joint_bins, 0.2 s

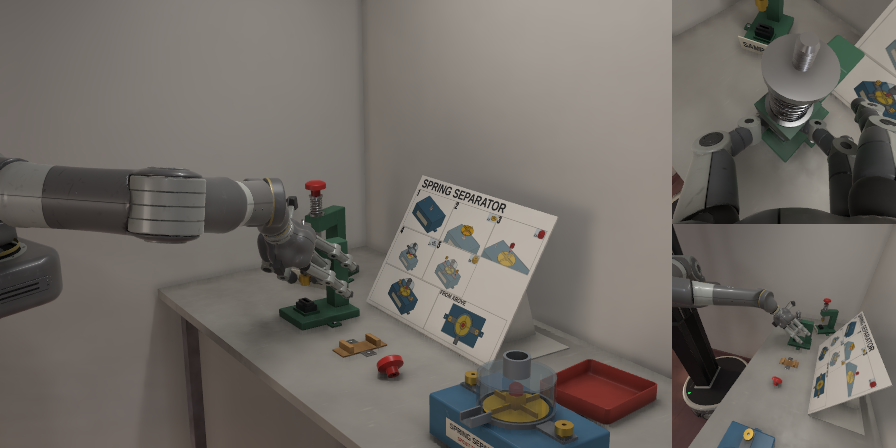R joints 82 87 77 114 86 -40 -65, 670 -142 918, 63 25 -74, 40 -92 3, 29, tips 0 -31 176, 30 96 176, 0 21 177, -30 95 176. Torso joints 816. Base. Camera -625 -1369 1528, 72 64 -27, 65 -76 -3

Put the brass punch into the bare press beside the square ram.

126 132 131 139 92 106 194 46 128 130 128 128 128 128 128 128 128 128 128 128 127 128 128 128
